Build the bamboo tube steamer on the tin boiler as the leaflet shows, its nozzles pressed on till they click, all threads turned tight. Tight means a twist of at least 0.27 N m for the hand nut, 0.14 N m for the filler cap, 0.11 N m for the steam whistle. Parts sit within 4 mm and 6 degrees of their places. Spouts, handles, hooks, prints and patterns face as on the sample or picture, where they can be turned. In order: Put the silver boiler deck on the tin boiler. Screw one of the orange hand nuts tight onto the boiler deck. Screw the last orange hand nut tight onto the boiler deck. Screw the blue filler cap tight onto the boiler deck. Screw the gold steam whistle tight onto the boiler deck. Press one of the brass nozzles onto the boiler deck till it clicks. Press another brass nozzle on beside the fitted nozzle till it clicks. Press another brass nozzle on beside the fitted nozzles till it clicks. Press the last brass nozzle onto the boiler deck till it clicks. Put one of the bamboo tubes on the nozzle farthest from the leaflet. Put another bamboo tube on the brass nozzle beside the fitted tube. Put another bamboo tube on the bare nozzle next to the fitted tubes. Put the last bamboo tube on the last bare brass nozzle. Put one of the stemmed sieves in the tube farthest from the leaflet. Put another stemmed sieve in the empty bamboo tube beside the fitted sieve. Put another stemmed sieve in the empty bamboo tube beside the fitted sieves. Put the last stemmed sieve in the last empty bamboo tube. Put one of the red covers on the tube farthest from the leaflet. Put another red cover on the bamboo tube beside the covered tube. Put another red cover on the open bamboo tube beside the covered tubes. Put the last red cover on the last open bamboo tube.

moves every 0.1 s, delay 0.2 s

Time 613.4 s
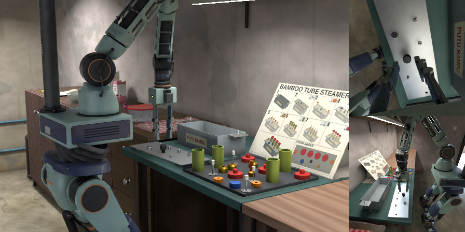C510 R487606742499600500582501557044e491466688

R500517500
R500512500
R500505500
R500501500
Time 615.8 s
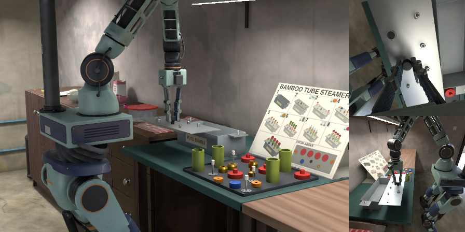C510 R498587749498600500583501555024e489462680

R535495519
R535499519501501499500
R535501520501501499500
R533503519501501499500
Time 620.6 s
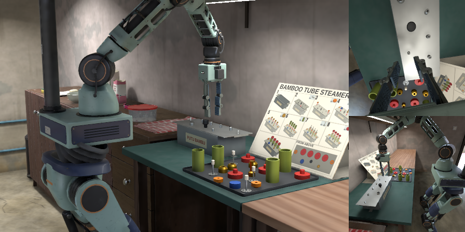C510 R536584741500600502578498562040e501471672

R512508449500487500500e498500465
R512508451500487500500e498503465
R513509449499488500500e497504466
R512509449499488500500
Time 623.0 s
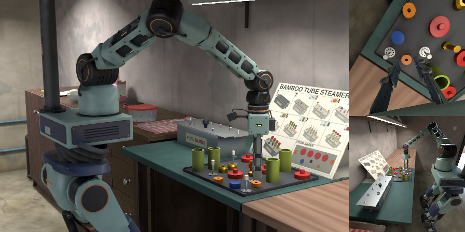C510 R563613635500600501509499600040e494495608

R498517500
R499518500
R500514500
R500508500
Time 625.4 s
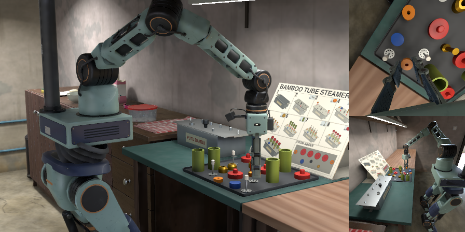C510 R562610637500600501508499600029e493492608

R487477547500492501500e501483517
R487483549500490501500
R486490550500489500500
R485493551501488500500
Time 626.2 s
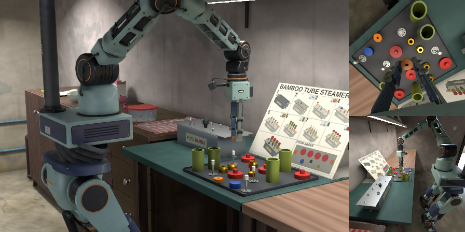C510 R551592677500600500480500598029e494478624

R486496551501486500500
R485496551501486500500
R486495551501486500500
R486495552500486500500
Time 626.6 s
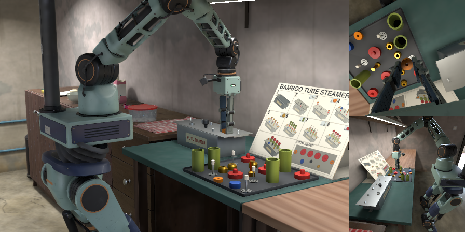C510 R544590699500600500460500592029e500478634

R486495552500487500500
R486496551501487500500
R485496551501486500500e513510532
R486495551501486500500e513512534
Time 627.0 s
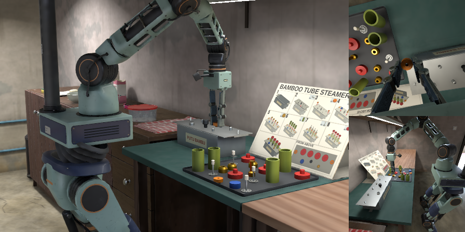C510 R537588722500600500442500581029e507480649

R486495552500486500500e511512537
R485495552500486500500
R485496551501487500500
R485495551501487500500
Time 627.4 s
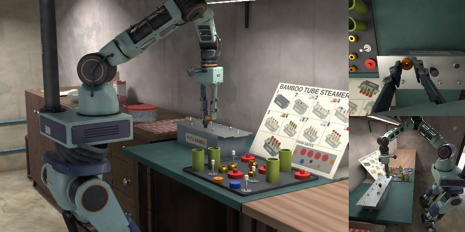C510 R531586745499600500425499567029e512484664

R486495551501487500500
R486496552501488499500
R486496552501489499500e496516544
R485495552501491500500e493517544
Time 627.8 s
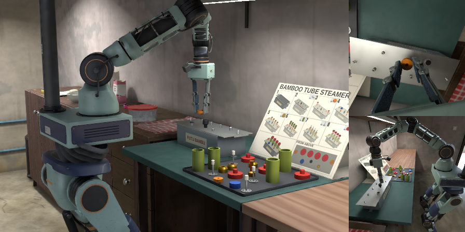C510 R524584767499600500414499550029e513490683

R486497550501493500500e489516544
R486500549501495499500e486518545
R488509542501497499500
R491517532501498499500
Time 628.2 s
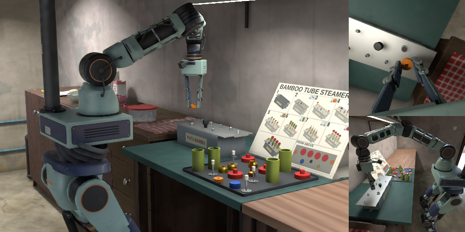C510 R517582790498600500407499537029e510497703

R496519519
R499517508
R500509502
hold
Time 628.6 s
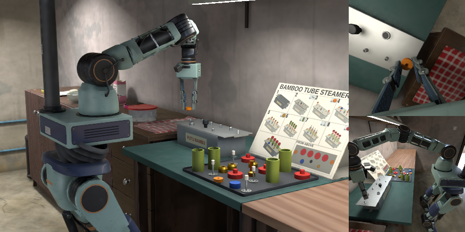C510 R513589804500600500406500534029e505505717

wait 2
R500500500
R501502501
R502504502
R503504503
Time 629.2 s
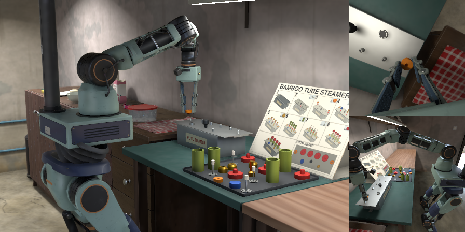C510 R513591805500600500406500534029e505506718

R503503503
R502504503
R502504503500499500500
R503504503
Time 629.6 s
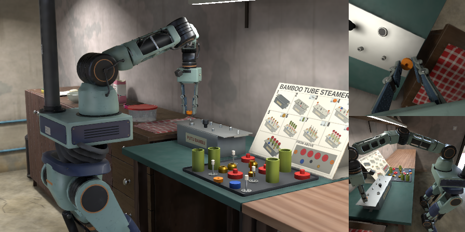C510 R514592806500600500406499534029e505508719

R503504503
R501504502
R500504501
R500505500
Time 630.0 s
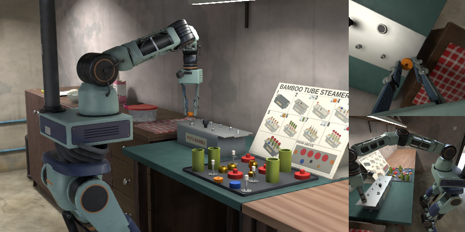C510 R515594807499600500406499533029e504510721

R500505500
R500500500
hold
hold
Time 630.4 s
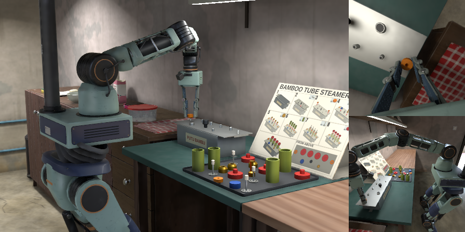C510 R515596808500600500406500533029e504511721

hold
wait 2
R500498500
R500496500
hold
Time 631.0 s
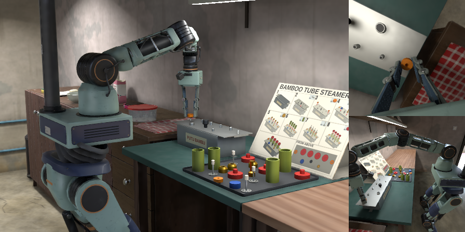C510 R515596808500600500406500533029e504510721

R500499500
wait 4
R500501500
R500503500
R500504500
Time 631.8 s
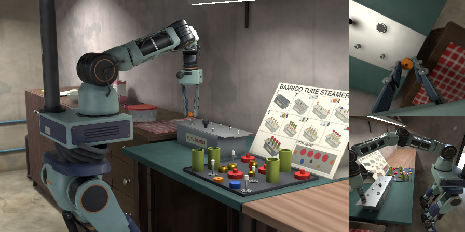C510 R515595808500600500406499533029e504510721

R500504500
R500505500
R500505500
R500503500
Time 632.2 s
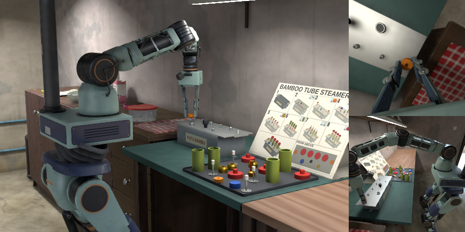C510 R515596808500600500406499533029e504510721

hold
R500500500
hold
hold
hold
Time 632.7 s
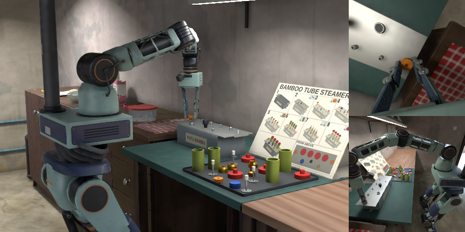C510 R515598807499600500406499533029e504511721

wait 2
R501500500500521500500
R501500500500542500500
R500500500500550500500
R500500500500554500500e496494502
R500500500500555500500
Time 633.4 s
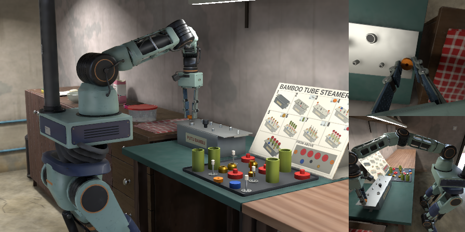C510 R515598807499600500426499568029e503510721

R500500500500552500500
R500500499500539500500
R501500499500525500500
R501500499500519500500
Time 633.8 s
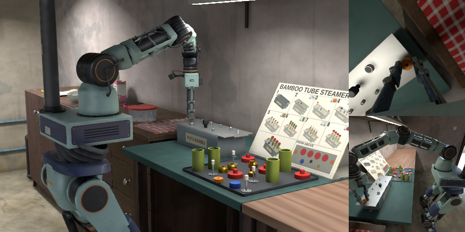C510 R515598808500600500496500600029e501506722

R500500499500518500500
R500500499500518500500
R500500499500521500500e500499500
R500500499500533500500
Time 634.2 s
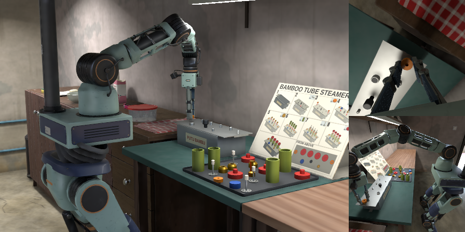C510 R515598808500600500527500596029e500505723

R500500499500547500500
R500500499500554500500
R500499499500555500500e494494504
R500499499500555500500
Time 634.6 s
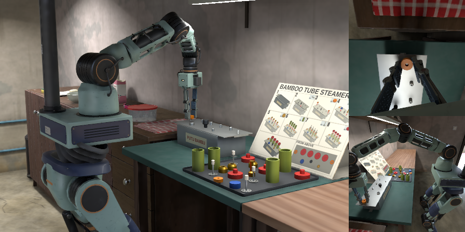C510 R515598808500600500575500566029e498503724

R500499499500555500500
R500499499500554500500
R500499499500555500500
R500499500500554500500e493496504
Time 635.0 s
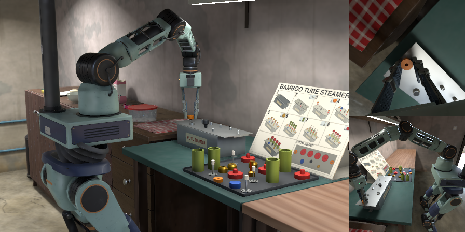C510 R515598808500600500599500489029e495500725

R500499500500555500500
R500499500500555500500
R500499500500555500500
R500499500500555500500
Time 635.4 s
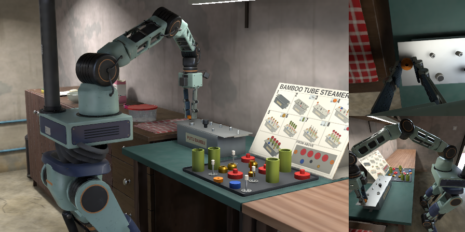C510 R515598808500600500559500420029e492498727

R500499500500554500500
R500499500500556500500e493497504
R500499500500556500500
R500499500500554500500
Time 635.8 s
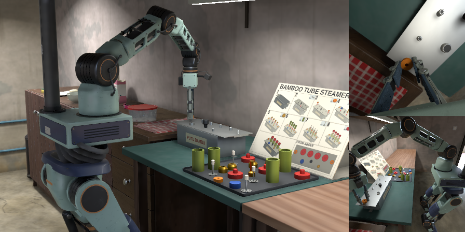C510 R515598808500600500479500402029e487496730

R500499500500552500500
R500499500500539500500
R501499500500525500500
R501499500500520500500
